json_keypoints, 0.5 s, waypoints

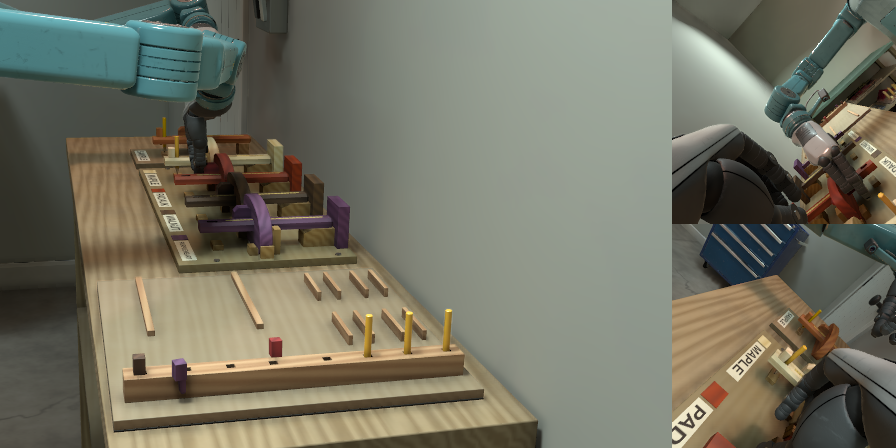R 480 150 54, 0 4 -100, 2 100 4, 15, tips 16 26 125, 15 68 126, 6 44 74. L 522 289 164, 4 -53 -85, -6 85 -53, 5, tips 16 -37 125, 21 -56 125, 4 -57 125. Base. Camera 220 -1396 424, 30 91 -28, 95 -30 4
{"right": {"points": [479.8, 145.9, 174.1, 479.8, 133.0, 53.5, 480.3, 167.7, 54.8], "thumb": [16.0, 25.9, 124.8], "index": [15.2, 67.7, 125.9], "middle": [6.1, 43.5, 74.4]}, "left": {"points": [517.6, 352.6, 265.6, 521.6, 299.7, 157.2, 523.1, 278.4, 170.6], "thumb": [15.5, -36.6, 124.8], "index": [21.0, -56.2, 125.0], "middle": [3.6, -57.3, 125.3]}, "base": [0.0, 0.0, 0.000]}

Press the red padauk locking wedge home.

{"right": {"points": [504.0, 145.2, 174.1, 504.1, 132.4, 53.5, 504.7, 166.9, 54.8], "thumb": [12.7, 26.6, 123.9], "index": [14.9, 67.4, 125.8], "middle": [5.8, 43.1, 73.8]}, "left": {"points": [517.7, 352.5, 265.3, 521.6, 299.9, 156.8, 523.3, 278.0, 170.5], "thumb": [15.6, -36.4, 124.8], "index": [20.9, -56.4, 125.0], "middle": [3.6, -57.8, 125.8]}, "base": [-0.2, 0.0, 0.000]}
